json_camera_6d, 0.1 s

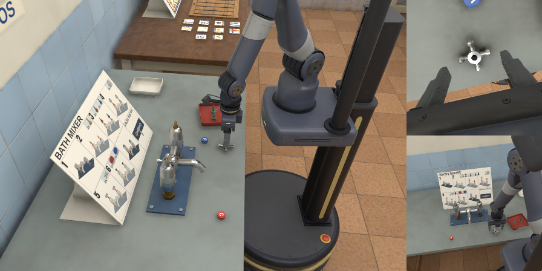R 85 5 1296, -3 75 66, 10 -65 75, 75. Base. Camera 1732, 2 -75 -66
{"arm": {"position": [0.085, 0.005, 1.296], "rotation": [-0.995, -0.083, 0.057, 0.098, -0.654, 0.751], "gripper": 0.075}, "base": [0.000, 0.000, 0.000]}

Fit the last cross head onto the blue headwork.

{"arm": {"position": [0.085, 0.020, 1.309], "rotation": [-0.995, -0.082, 0.058, 0.097, -0.654, 0.750], "gripper": 0.075}, "base": [0.000, 0.000, 0.000]}
